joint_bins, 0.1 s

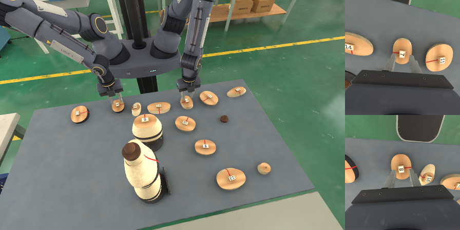R joints 22 46 32 133 -83 43 74, 315 -157 57, 0 0 -100, -16 99 0, 36. L joints -1 38 -9 126 -45 21 45, 356 222 56, 0 0 -100, -13 99 0, 37. Torso joints 588. Base. Camera 913 55 691, -58 9 -81, 17 99 -2

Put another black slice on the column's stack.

128 128 128 128 128 128 128 84 128 129 127 127 128 127 128 86 128 128 128 128
